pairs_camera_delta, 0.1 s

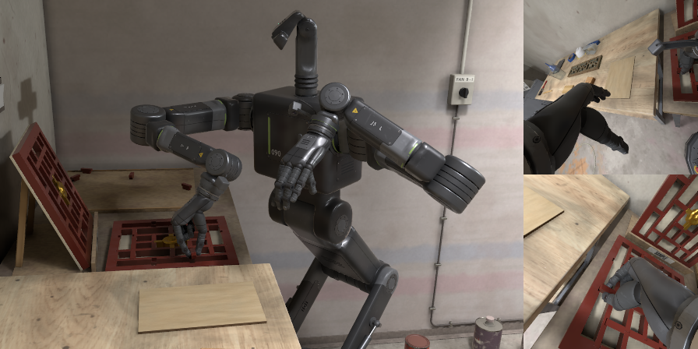R -169 186 1398, 12 98 16, -98 14 -16, 1, tips 16 35 125, 17 57 126, 6 45 63, -10 42 56, -22 42 51. L 74 46 1251, -2 95 30, 70 -20 69, 96, tips 15 12 123, 21 -106 124, 4 -106 125, -13 -107 122, -28 -104 102. Base. Camera 1497, 2 -95 -30

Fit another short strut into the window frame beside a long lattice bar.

R: position x=-1 y=+6 z=+4 rotation rx=+2.0 ry=+0.4 rz=-1.0 grip=-1 thumb thumb_x=+2 thumb_y=+13 thumb_z=-4 index index_x=+2 index_y=-13 index_z=-5 middle middle_x=+0 middle_y=+0 middle_z=+0 ring ring_x=+0 ring_y=+0 ring_z=+0 little little_x=+0 little_y=+0 little_z=+0 | L: rotation rx=-0.1 ry=+0.0 rz=+0.0 | base forward=+0 left=+0 turn_left=+0.0
